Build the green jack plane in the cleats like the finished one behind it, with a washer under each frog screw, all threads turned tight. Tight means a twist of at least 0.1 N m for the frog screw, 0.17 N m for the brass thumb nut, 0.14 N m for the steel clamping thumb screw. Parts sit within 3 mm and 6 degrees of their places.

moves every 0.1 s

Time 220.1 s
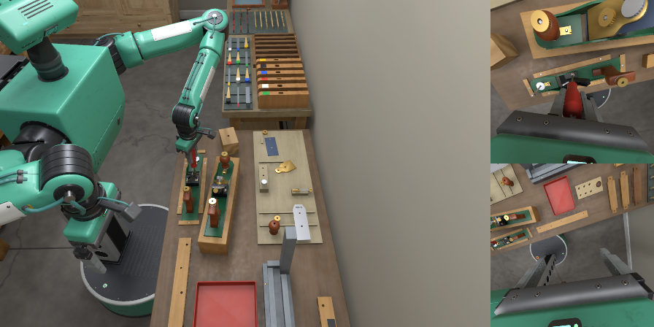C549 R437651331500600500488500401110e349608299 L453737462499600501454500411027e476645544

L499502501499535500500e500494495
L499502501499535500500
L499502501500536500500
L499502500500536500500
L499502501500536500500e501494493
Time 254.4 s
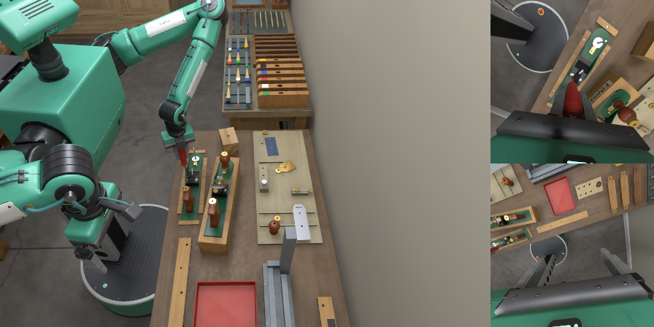C549 R437651331500600500488500401110e349608299 L443733463501600498592500539027e474624533

L507472514500474500500
L512478520500463501500
L515483522500456501500e483492535
L516486523500453501500e482494533
L516487522500453500500e484508539
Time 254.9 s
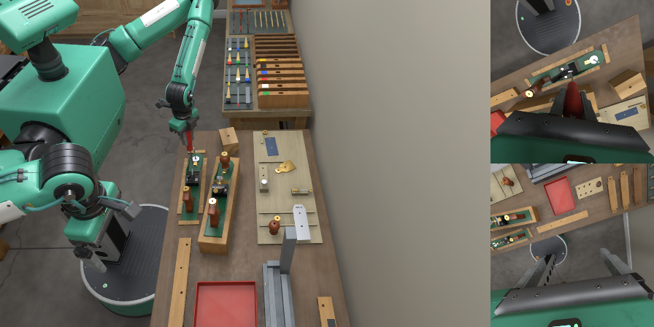C549 R437651331500600500488500401110e349608299 L450721473501600498546501589027e465618551

L515490523501454500500e485515538
L515494524501454501500e484510532
L516496524500453501500e483517534
L516498523500453500500e484519532
L516500524501453500500e485513525
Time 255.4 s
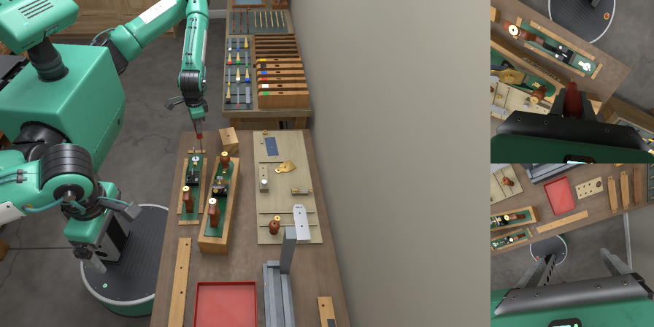C549 R437651331500600500488500401110e349608299 L459718485500600499460501592027e456627571

L516500523501454500500e485511522
L516499522500453500500e483518525
L516499523500453500500
L516499524500453501500
L516499524501453501500
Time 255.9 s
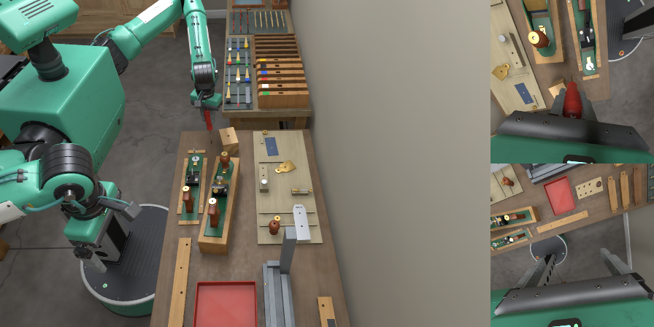C549 R437651331500600500488500401110e349608299 L468718497500600499404500527027e447634583

L516500523501454500500e487503512
L516501522501454500500e487505513
L516502523501453500500e487516514
L515503523501453500500e488514512
L516503523500454500500e489507509
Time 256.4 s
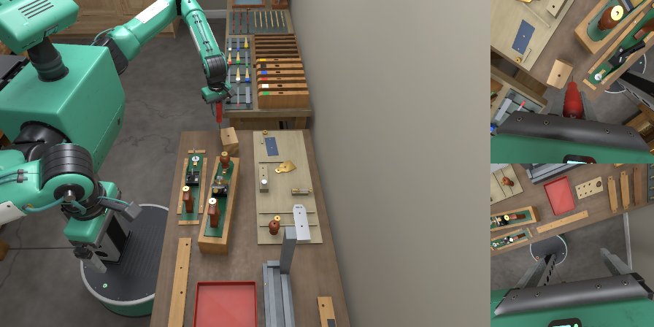C549 R437651331500600500488500401110e349608299 L477719510499600500418499443027e439639591

L516503522501454500500e491505508
L513504520501460500500e494503504
L510505516501467500500
L506507509500480500500
L502509504
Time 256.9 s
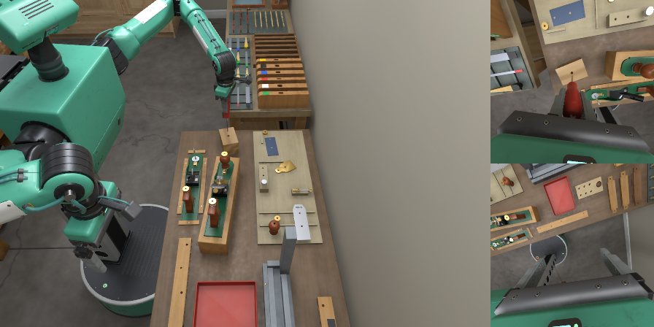C549 R437651331500600500488500401110e349608299 L484722519499600500470499405027e436642594

L499506501500499499500
hold
hold
L499499500
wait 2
L499499500
L499499499
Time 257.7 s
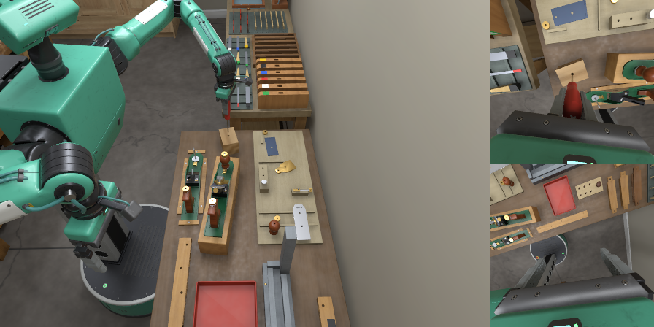C549 R437651331500600500488500401110e349608299 L484724519499600500471500404027e436642594

hold
hold
hold
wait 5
L499506500
L500512501501500501500
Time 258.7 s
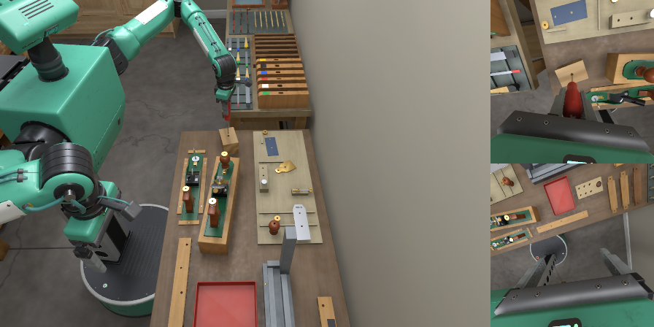C549 R437651331500600500488500401110e349608299 L484726519499600500471500404027e436642593

L500514501
L500511500
L499510500
L498508500
L499505501
